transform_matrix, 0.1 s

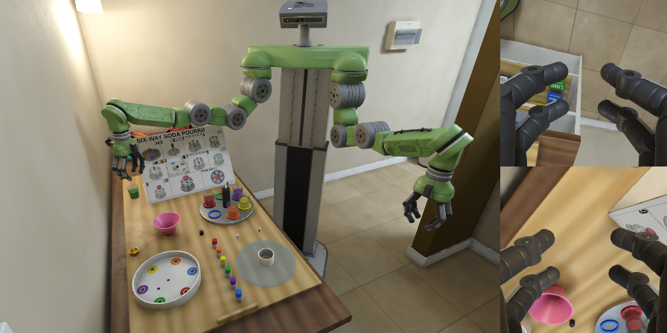R 558 -557 195, 0 0 -100, -100 0 0, 46, tips 19 -31 147, 18 31 147, -18 31 147, -18 -31 147. L 495 477 193, 0 0 -100, 55 84 0, 26, tips 19 21 146, 18 -21 146, -18 -21 146, -18 22 146. Base. Camera 1285 230 719, -83 -32 -46, -35 94 -1
right matrix: -0.003 -1.000 -0.002 0.558 -1.000 0.003 0.005 -0.557 -0.005 0.002 -1.000 0.195; gripper: 0.046; thumb: 0.019 -0.031 0.147; index: 0.018 0.031 0.147; middle: -0.018 0.031 0.147; ring: -0.018 -0.031 0.147
left matrix: -0.835 0.550 -0.001 0.495 0.550 0.835 0.001 0.477 0.001 0.000 -1.000 0.193; gripper: 0.026; thumb: 0.019 0.021 0.146; index: 0.018 -0.021 0.146; middle: -0.018 -0.021 0.146; ring: -0.018 0.022 0.146
base: 0.000 0.000 0.000

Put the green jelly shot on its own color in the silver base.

right matrix: 0.278 -0.961 -0.002 0.528 -0.961 -0.278 -0.004 -0.601 0.004 0.003 -1.000 0.199; ring: -0.018 -0.031 0.146
left matrix: -0.836 0.549 -0.002 0.495 0.549 0.836 0.001 0.476 0.002 0.000 -1.000 0.193; thumb: 0.019 0.022 0.146
